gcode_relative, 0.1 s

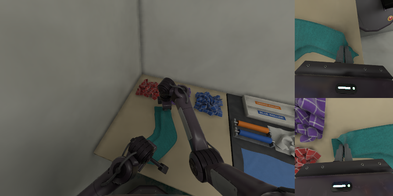R 583 -112 857, 12 -11 -99, -99 -4 -12, 3. L 295 8 855, 13 -5 -99, -76 64 -14, 3. Base. Head 0 49. Camera 133 0 1466, 66 0 -75, 0 -100 0

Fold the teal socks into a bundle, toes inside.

T1 G91 G1 X2.0 Y3.4 Z-1.9 A0.5 B-0.1 C-0.1 S4.5
T2 G91 G1 X2.9 Y6.7 Z-0.5 A-0.3 B0.3 C-1.4 S4.3
